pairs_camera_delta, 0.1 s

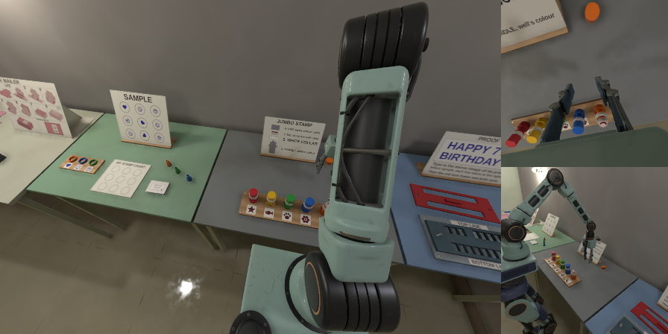R 337 14 789, 0 59 81, 98 16 -11, 52. Base. Camera 772, 0 -58 -81

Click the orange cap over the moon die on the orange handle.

position x=+26 y=-27 z=+33 rotation rx=+0.5 ry=+0.1 rz=-0.1 | base forward=+0 left=+0 turn_left=+0.0
